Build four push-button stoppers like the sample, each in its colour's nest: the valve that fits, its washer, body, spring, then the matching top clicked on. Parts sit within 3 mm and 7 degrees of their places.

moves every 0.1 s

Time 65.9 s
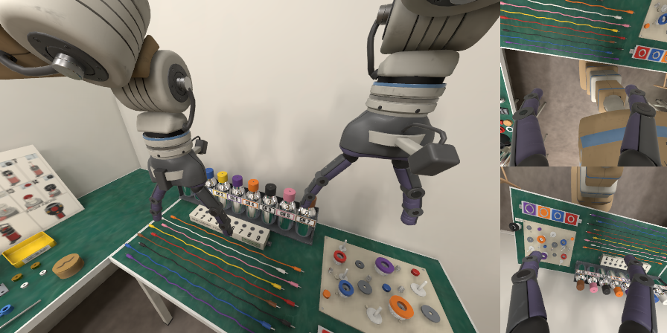C530 R541547298500600500403500524126t500426646i500574647e570484252 L471562304500600500597500477126t500575646i500426647e418493292 E514530

B521483539
B516487530
B511490522
B507494513
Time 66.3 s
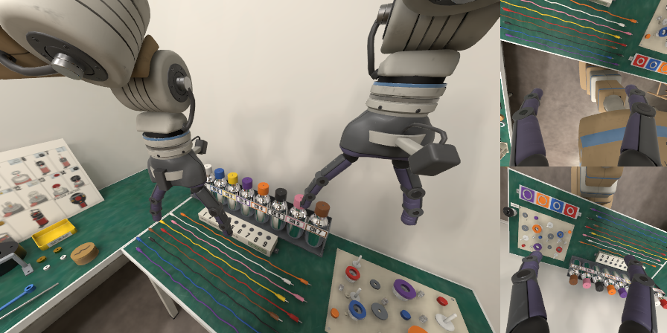C530 R541547297500600500403500524126t500426646i500574647e569484250 L471562304500600500597500477126t500575646i500426647e418493292 E514530

hold
hold
hold
hold
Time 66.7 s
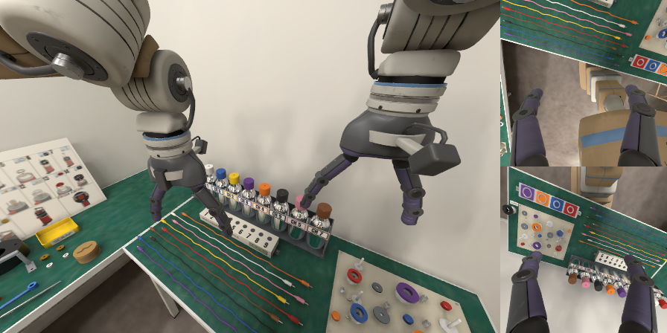C530 R541547298500600500403500524126t500426646i500574647e569484250 L471562304500600500597500477126t500575646i500426647e418493293 E514530

L501499499
hold
hold
hold
E496501
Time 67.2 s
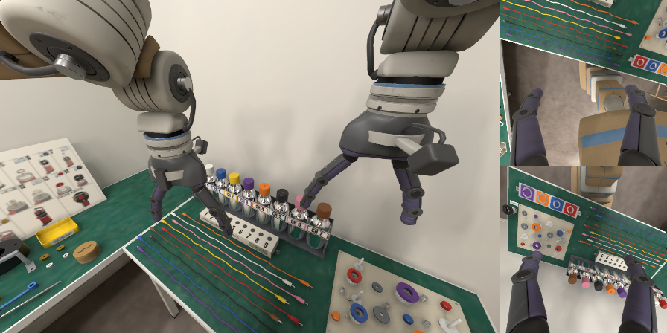C530 R541547298500600500403500524126t500426646i500574647e569484250 L471562304500600500597500477126t500575646i500426647e418493293 E514530

E479507
E450516
E416528
E385538
